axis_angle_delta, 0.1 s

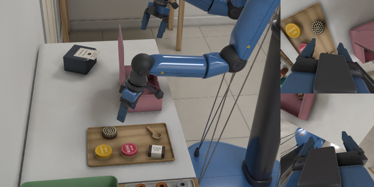R 396 -268 157, 29 21 -93, 59 -81 0, 94. L 555 229 100, 22 -14 -96, -53 -85 0, 76. Base. Camera 665 1464 1072, -10 -81 -58, -99 12 2

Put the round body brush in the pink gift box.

right position: 0.0 0.0 0.0
left position: 2.8 1.4 -1.2; rotation: 0.04 0.00 -1.00 13.0
